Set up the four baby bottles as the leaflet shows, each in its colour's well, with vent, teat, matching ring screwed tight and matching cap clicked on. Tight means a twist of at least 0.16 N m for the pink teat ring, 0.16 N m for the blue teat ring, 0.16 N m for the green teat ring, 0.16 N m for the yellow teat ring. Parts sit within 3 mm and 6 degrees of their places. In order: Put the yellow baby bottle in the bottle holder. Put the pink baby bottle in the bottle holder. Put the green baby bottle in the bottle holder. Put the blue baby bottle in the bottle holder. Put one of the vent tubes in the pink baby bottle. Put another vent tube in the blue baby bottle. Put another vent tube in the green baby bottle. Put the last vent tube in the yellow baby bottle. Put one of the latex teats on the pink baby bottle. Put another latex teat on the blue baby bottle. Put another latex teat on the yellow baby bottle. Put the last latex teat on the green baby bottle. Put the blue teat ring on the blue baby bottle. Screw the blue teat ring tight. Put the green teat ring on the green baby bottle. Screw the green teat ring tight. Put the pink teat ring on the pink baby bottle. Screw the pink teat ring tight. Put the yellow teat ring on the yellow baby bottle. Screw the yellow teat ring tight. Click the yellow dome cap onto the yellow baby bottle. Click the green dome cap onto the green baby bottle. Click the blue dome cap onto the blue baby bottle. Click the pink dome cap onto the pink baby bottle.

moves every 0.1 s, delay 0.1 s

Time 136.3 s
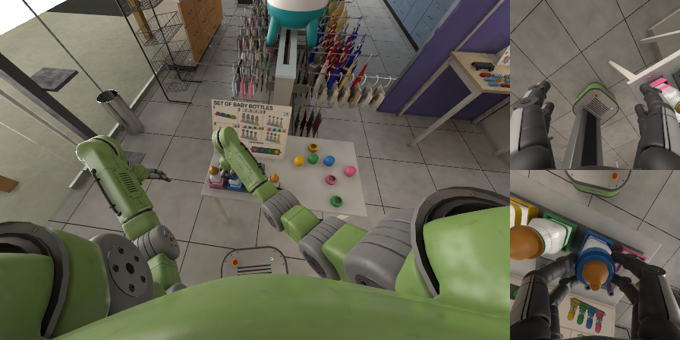C560 R475681348500600500400500491046t519469647i518531646m482528646r482472646e521627286 L395659318500600500569500572127t518574647i518426647m482426647r482574647e438617257

R501500499500558501500
R501500499500558500500
R501500499500558500500
R501500499500557500500
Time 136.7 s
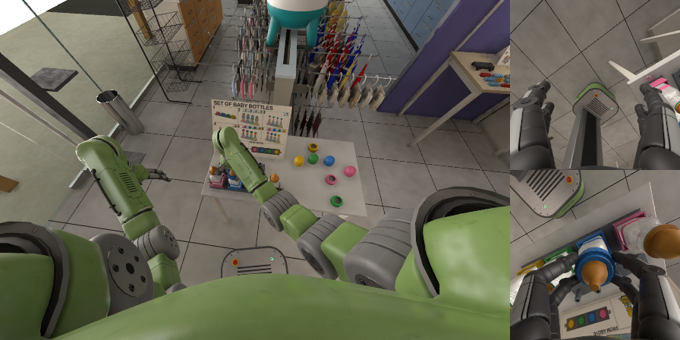C560 R475681348500600500428500570046t519469647i518531646m482528646r482472646e521628286 L395659318500600500569500572127t518574647i518426647m482426647r482574647e438617257

R501500499500556500500
R501500499500547501500
R501500499500535501500
R501500499500519500500
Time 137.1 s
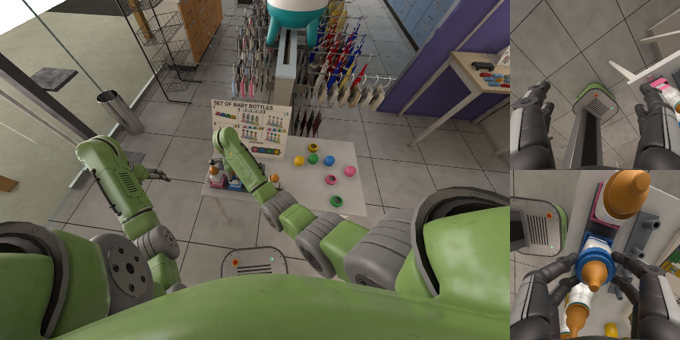C560 R475681348500600500489500599046t519469647i518531646m482528646r482472646e521629286 L395659318500600500569500572127t518574647i518426647m482426647r482574647e438617257

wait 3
R501499499t500505499i500494499m500496499r500504499
R501498499t500499500i500499500m500499500r500501500
Ri500501500m500501500r500499500
Rt500498500i500501500m500501500r500498500
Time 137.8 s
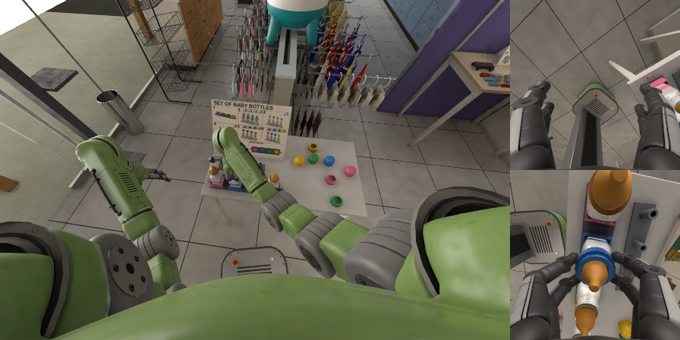C560 R475681348500600500495500600049t519468647i518532647m482530646r482470646e521629286 L395659318500600500569500572127t518574647i518426647m482426647r482574647e438617257

Rt500498500i500502500m500502500r500498500
R501499499500498500500t500497500i500503500m500503500r500497500
R501499499500487500500i500503500m500504500r500497500
R501499499500473500500i500502500m500502500
R501500499500459500500m500501500
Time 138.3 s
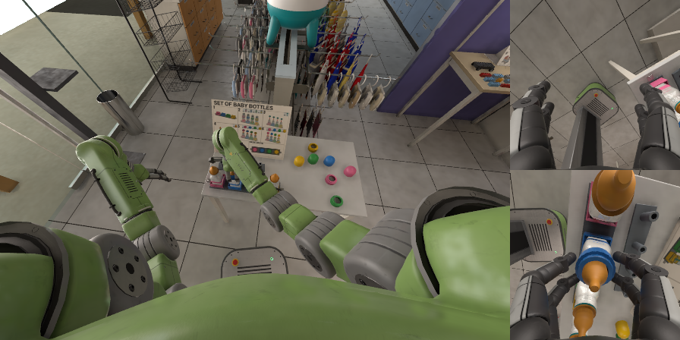C560 R475681348500600500481500598054t519465647i518535647m482533646r482467646e521629286 L395659318500600500569500572127t518574647i518426647m482426647r482574647e438617257

R501500499500448500500
R500499499500443500500
R501499499500443500500
R501499499500443500500
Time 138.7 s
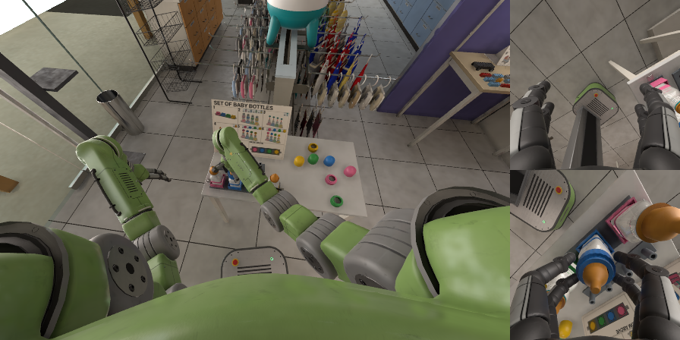C560 R475681348500600500418500558055t519464647i518535647m482533646r482467646e521628286 L395659318500600500569500572127t518574647i518426647m482426647r482574647e438617257

R501499499500442500500
R501499499500442500500
R501499499500443500500m500502500r500499500
R501500499500443500500
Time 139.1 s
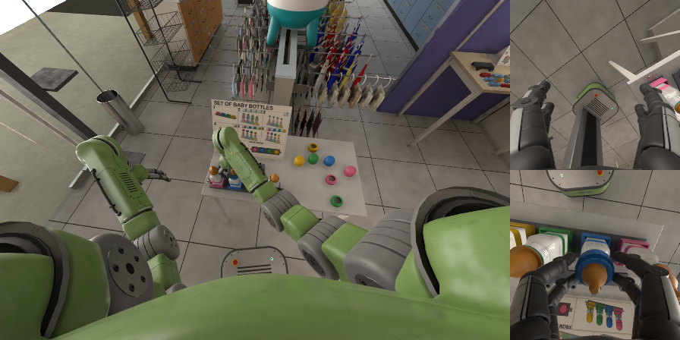C560 R475681348500600500403500476055t519464647i518535647m482533646r482466646e521627286 L395659318500600500569500572127t518574647i518426647m482426647r482574647e438617257

R501500499500442500500
R501499499500442500500
R501499499500443500500
R501499499500443500500
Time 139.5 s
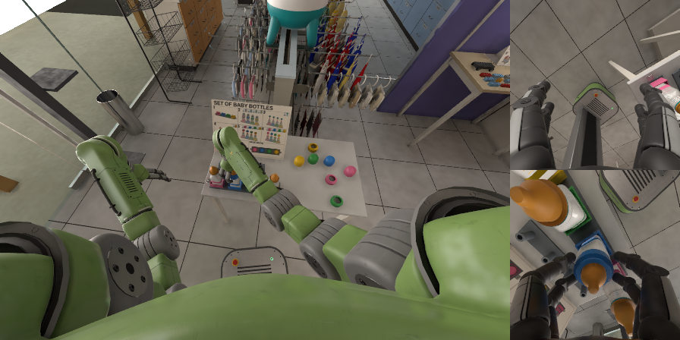C560 R475681348500600500455500411055t519464647i518535647m482535646r482465646e521625286 L395659318500600500569500572127t518574647i518426647m482426647r482574647e438617257

R501499499501442500500
R501499499501442500500
R501499499500444500500r500499500
R501499499500454500500
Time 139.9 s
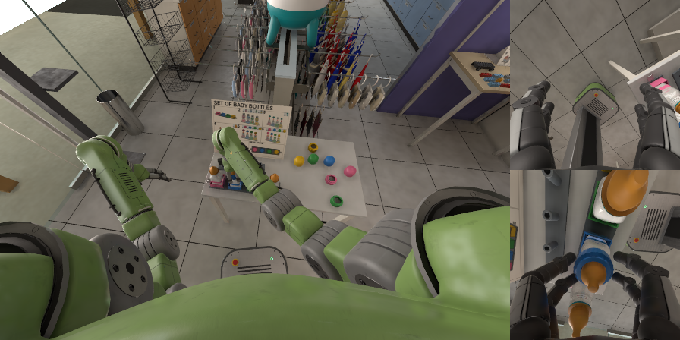C560 R475681348500600500539500408055t519464647i518535647m482535646r482465646e521623286 L395659318500600500569500572127t518574647i518426647m482426647r482574647e438617257

R501500499500465500500
R501499500500480500500
hold
R501499499
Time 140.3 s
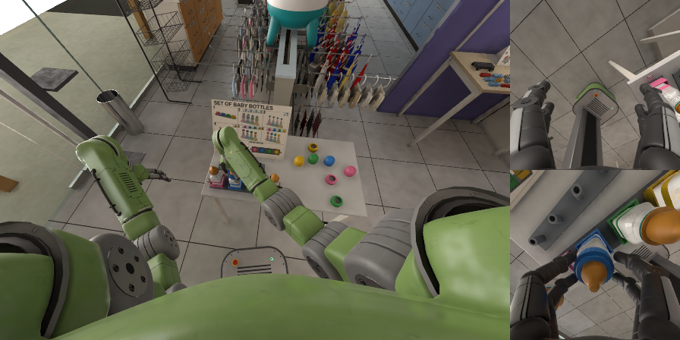C560 R475681348500600500574500433055t519464647i518535647m482535646r482465646e521622286 L395659318500600500569500572127t518574647i518426647m482426647r482574647e438617257

hold
Rt500503500i500497500m500498500r500502500
R501500500t500505500i500495500m500495500r500504500
Rt500505500r500504500
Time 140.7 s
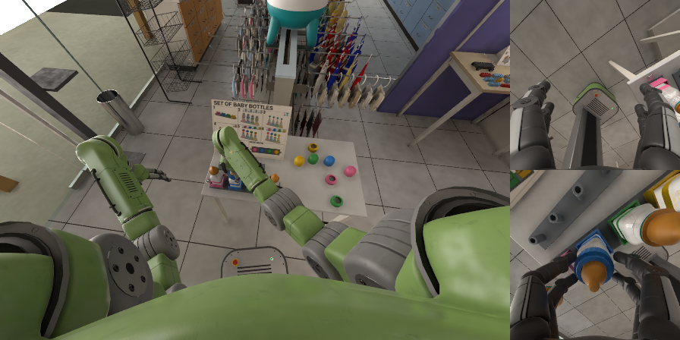C560 R475681348500600500574500432049t519468647i518532647m482532646r482467646e521623286 L395659318500600500569500572127t518574647i518426647m482426647r482574647e438617257

Rt500505500i500495500m500495500r500505500
R501500499500502500500t500500499i500499500m500495500r500504500
R501500499500513500500m500501500r500504500
R501500499500527500500t500502500i500498500m500499500r500501500
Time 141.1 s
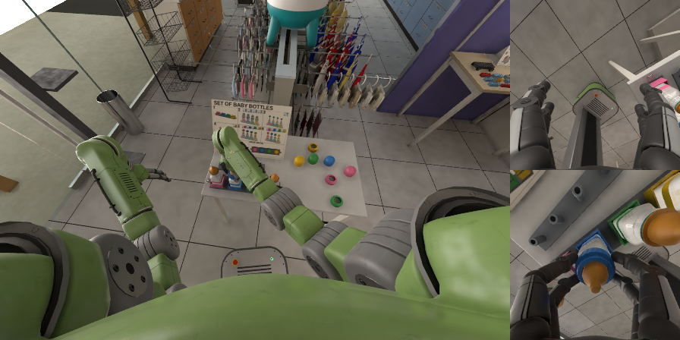C560 R475681348500600500568500427048t519468646i518532647m482530647r482470646e521623286 L395659318500600500569500572127t518574647i518426647m482426647r482574647e438617257

R501500499500542500500t500507499i500493499m500494499r500505499
R502500499501552500500t500510498i500487497m500488497r500511497
R502500499501557500500i500487497m500488497r500512497
R501500499500558501500
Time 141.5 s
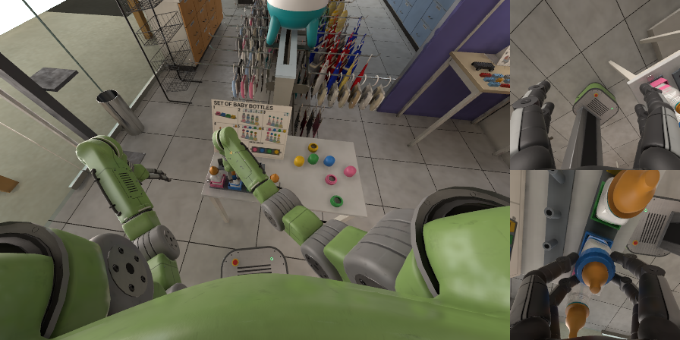C560 R475682348500600501503501400044t519470646i518530646m482529646r482471646e521625286 L395659318500600500569500572127t518574647i518426647m482426647r482574647e438617257

R501499499500558501500m500490498r500511498
R501499499500558500500
R501500499500558500500
R501500499500558500500
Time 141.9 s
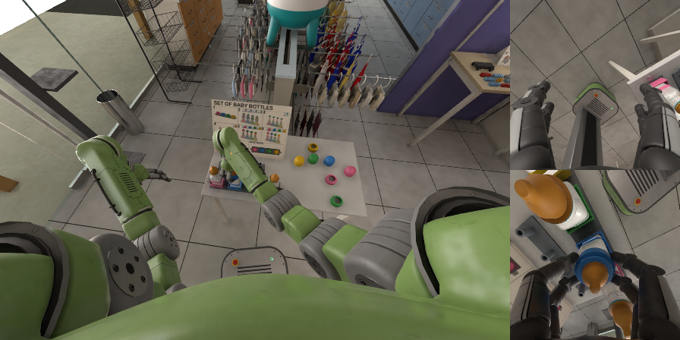C560 R475682348500600501419500442044t519470646i518530646m482529646r482471646e521627286 L395659318500600500569500572127t518574647i518426647m482426647r482574647e438617257

R501500499500558500500
R501500499500558501500
R501500499500558501500
R501500499500558501500
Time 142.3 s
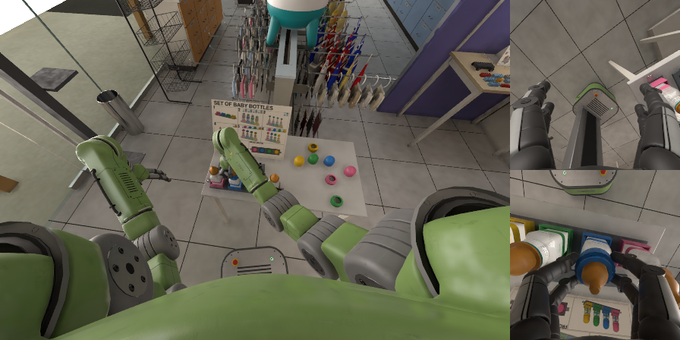C560 R475682348500600501401500514044t519470646i518530646m482529646r482471646e521628286 L395659318500600500569500572127t518574647i518426647m482426647r482574647e438617257

R501500499500558500500
R501500499500557500500
R500499499500548501500
R500499499500536501500
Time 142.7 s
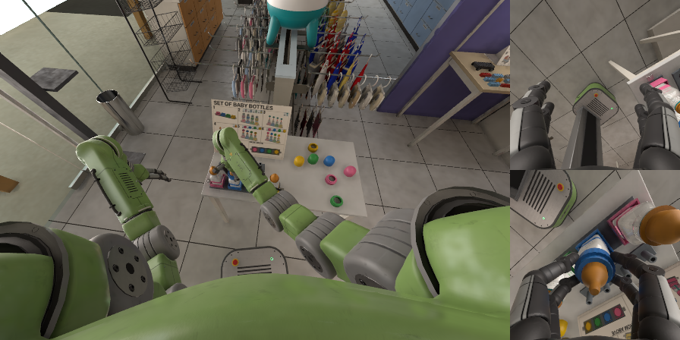C560 R475682348500600501445500584045t519469646i518530646m482528646r482472646e521629286 L395659318500600500569500572127t518574647i518426647m482426647r482574647e438617257

R501499498500521500500
Rt500510498m500493498r500507498
hold
hold
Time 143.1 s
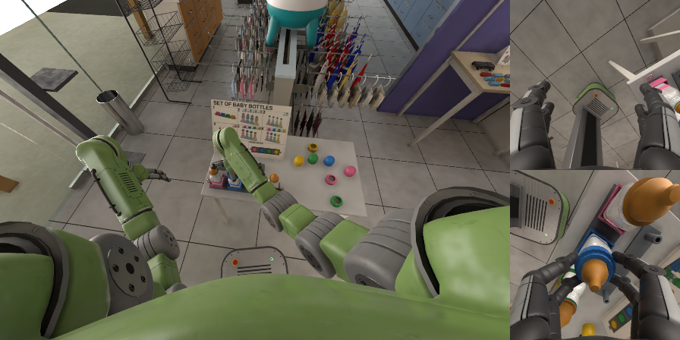C560 R475682348500600501454500589047t518468646i518531647m482527646r482475646e520629286 L394659318500600500569500572127t518574647i518426647m482426647r482574647e438617257

Rt500505499i500493499m500497500r500502500
Rt500499500i500499500m500500501r500501500
R499499498i500501500m500501500r500499500
R499499498t500498500i500501500m500501500r500499500
Rt500498500i500502500m500502500r500499500
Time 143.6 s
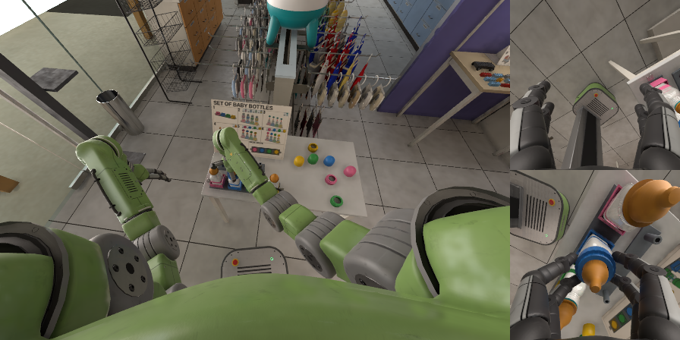C560 R475682348500600500455500589050t518467646i518533647m482528646r482472646e521629286 L394659318500600500569500572127t518574647i518426647m482426647r482574647e438617257

Rt500497500i500503500m500502500r500498500
Rt500498500i500503500m500503500
R501497499t500499500r500498500
R501489499t500494500i500507500m500510500r500489500
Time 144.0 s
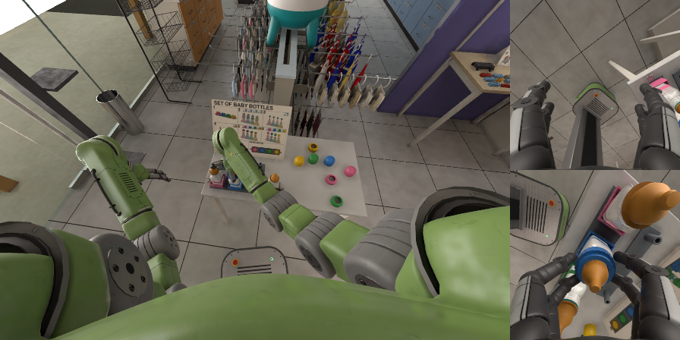C560 R475682348500600500456500590056t518464646i518536647m482531646r482470646e521629286 L395659318500600500569500572127t518574647i518426647m482426647r482574647e438617257

R503478499i500506500m500510500r500488500
R510465499500497500500
R520457499500493500500m500504500
R536462497499489500500
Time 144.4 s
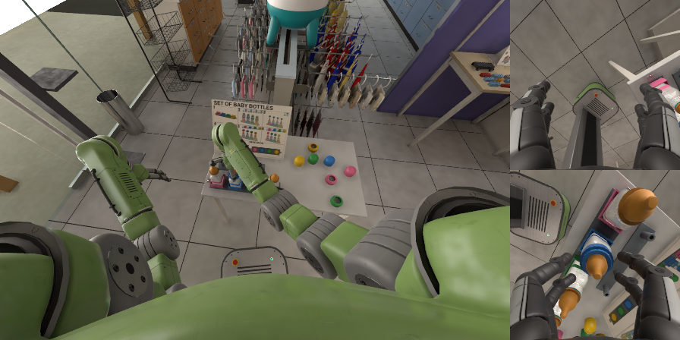C560 R478670348500600501453499588067t518459646i518541647m482540646r482459646e522627286 L395659318500600500569500572127t518574647i518426647m482426647r482574647e439617257

R550472496499486500500
R560484495499483500500
R563492494500481499500
R564497493500480499500
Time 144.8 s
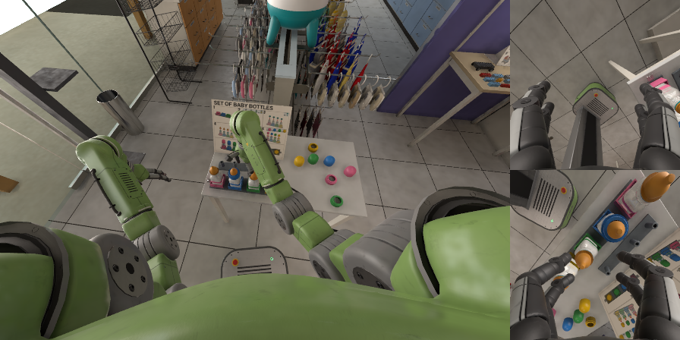C560 R499660346498600501435498576067t518458646i518542647m482541646r482458646e534625280 L395659318500600500569500572127t518574647i518426647m482426647r482574647e438617257

R563500493499481498500
R564501491499481498500
R564500490500480499500
R563500489500480499500
